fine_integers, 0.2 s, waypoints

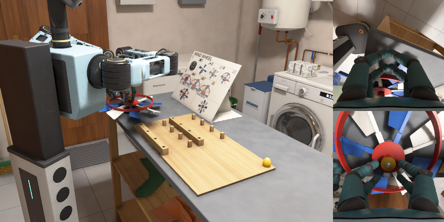R 434 35 80, 0 0 -100, -48 -88 0, 38, tips 18 -27 131, 19 27 131, -19 27 131, -19 -26 131. L 501 184 45, -3 -17 -99, 99 -15 0, 0, tips 19 5 130, 19 -8 130, -19 -7 130, -19 7 130. Base. Camera -609 -862 553, 78 50 -37, 54 -84 0
43357,3500,8030,30414,-7800,35,3847,1818,-2728,13117,1857,2739,13147,-1857,2684,13108,-1857,-2638,13063,50088,18418,4522,22929,19710,-2013,0,1857,488,13006,1857,-824,13016,-1857,-658,13008,-1857,657,13007,0,0,0

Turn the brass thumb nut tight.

43145,2269,8024,31286,2661,25,3871,1818,-2733,13118,1857,2782,13146,-1857,2634,13124,-1857,-2631,13060,50083,18405,4526,22932,19713,-2007,0,1857,265,12916,1857,-441,12895,-1857,-275,12911,-1857,279,12912,5,8,3
